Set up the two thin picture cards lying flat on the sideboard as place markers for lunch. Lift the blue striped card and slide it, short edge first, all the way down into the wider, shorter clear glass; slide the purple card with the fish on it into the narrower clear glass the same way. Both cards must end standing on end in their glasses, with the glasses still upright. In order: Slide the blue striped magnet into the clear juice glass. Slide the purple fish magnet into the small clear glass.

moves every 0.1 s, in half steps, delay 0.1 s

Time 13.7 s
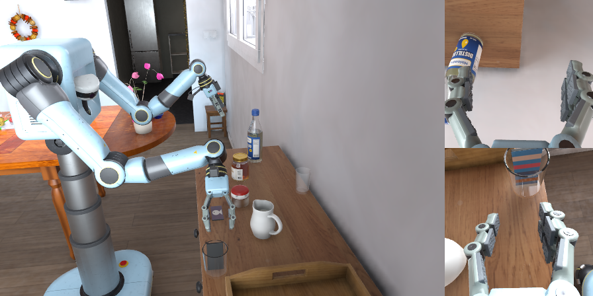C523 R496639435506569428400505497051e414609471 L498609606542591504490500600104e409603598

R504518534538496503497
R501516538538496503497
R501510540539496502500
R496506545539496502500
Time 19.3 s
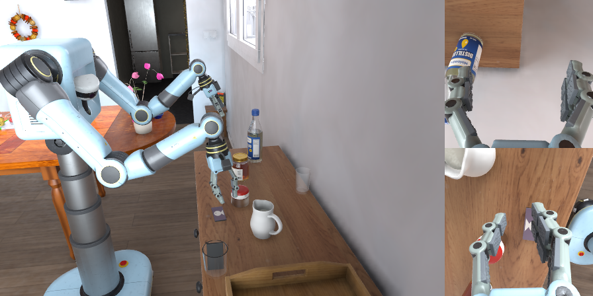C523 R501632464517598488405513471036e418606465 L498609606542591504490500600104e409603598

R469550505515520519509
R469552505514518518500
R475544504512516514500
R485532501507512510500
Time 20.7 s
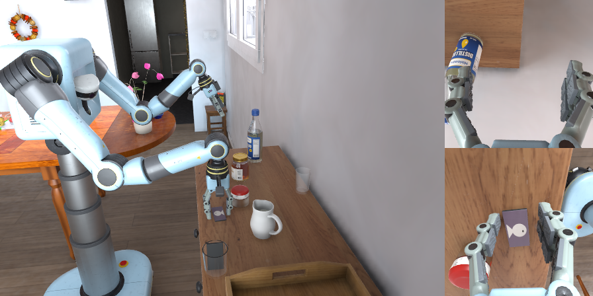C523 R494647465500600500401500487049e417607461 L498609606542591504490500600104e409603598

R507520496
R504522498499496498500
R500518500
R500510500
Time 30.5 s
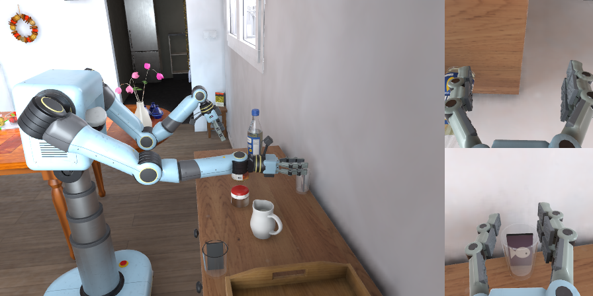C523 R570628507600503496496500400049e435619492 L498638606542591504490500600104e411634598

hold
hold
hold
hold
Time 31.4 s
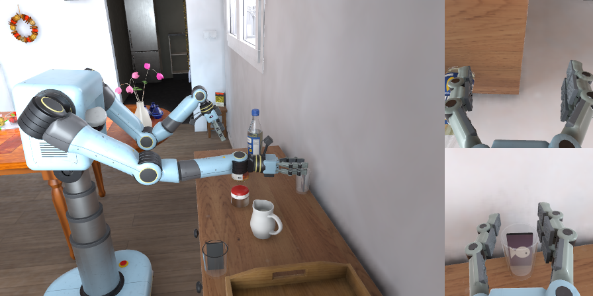C523 R570627507600503496496500400049e435620492 L498638606542591504490500600104e411634598

R483444493500500500521
R465436484
R447434476500500500540
R432446470500500500531
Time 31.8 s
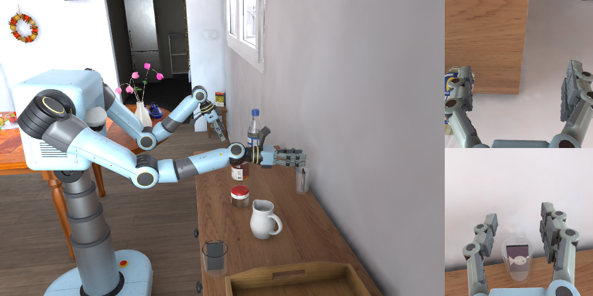C523 R566616505600503496496500400061e431624492 L498638606542591504490500600104e411634598

R426458466500500500529
R431474466
R440484471
R457494477
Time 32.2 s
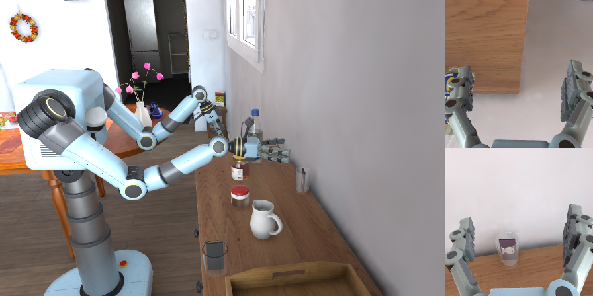C523 R551607499600504496496500400103e420634491 L498638606542591504490501600104e411634598

R474498484
R489500492
hold
hold
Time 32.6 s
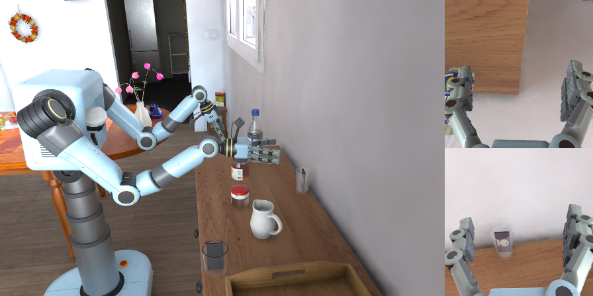C523 R544606496600504496496500400103e415638490 L498638606542591504490500600104e411634598

hold
hold
hold
hold
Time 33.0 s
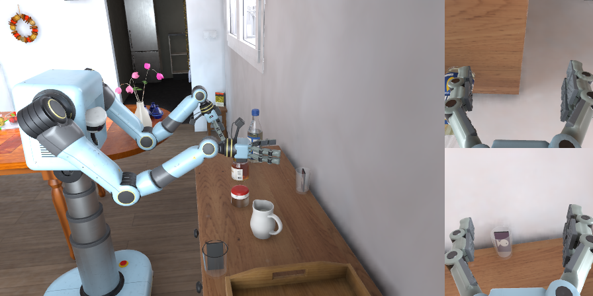C523 R544606496600503496496500400103e415638490 L498638606542591504490500600104e411634598

hold
hold
hold
hold
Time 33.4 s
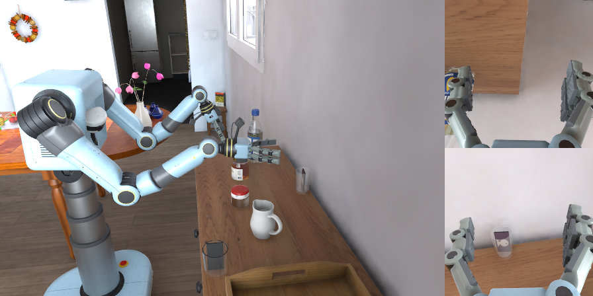C523 R544606496600503496496500400103e415638490 L498638606542591504490500600104e411634598

done
